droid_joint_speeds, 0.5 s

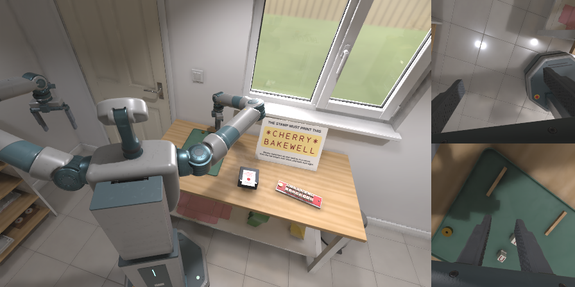R joints 101 54 -117 85 -81 73 -61, 646 -438 133, 0 0 -100, -100 0 0, 38. L joints -18 122 24 113 120 -81 32, 475 440 376, 0 0 -100, 0 -100 0, 128. Torso joints 715. Base. Camera -543 -174 1112, 72 -16 -67, -18 -98 4

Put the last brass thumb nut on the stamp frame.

[-0.09, -0.20, 0.02, -0.24, 0.05, -0.03, -0.77, 0.70, 0.00, 0.00, 0.00, 0.00, 0.00, 0.00, 0.00, 0.00, 0.000, 0.000, 0.000, 0.000]
